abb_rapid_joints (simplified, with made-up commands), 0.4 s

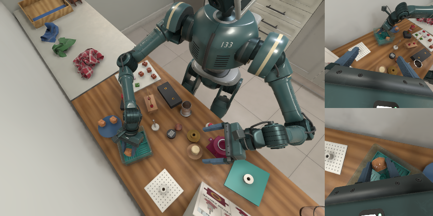R joints 70 23 -75 75 -130 66 41, 650 -99 76, 53 11 -84, 20 -98 0, 40. L joints 39 49 -13 116 -91 77 -23, 479 188 268, 43 -71 -56, -88 -46 -10, 110. Torso joints 417. Base. Camera 688 193 866, -35 -33 -88, -58 81 -7
T_ROB_R: MoveAbsJ [70.3,23.3,-74.8,74.7,-130.3,66.2,41.3], v10, fine, tool0;
T_ROB_R: g_MoveTo 40.1;
T_ROB_L: MoveAbsJ [38.8,49.2,-12.7,115.7,-91.3,77.5,-23.0], v10, fine, tool0;
T_ROB_L: g_MoveTo 110.0;
Set_torso [416.5];
Set_base [0.0,0.0,0.0];

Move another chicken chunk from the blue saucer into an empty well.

T_ROB_R: MoveAbsJ [67.3,21.8,-75.9,70.7,-132.4,61.7,40.9], v100, fine, tool0;
T_ROB_R: g_MoveTo 36.2;
Set_base [-0.1,0.1,0.0];
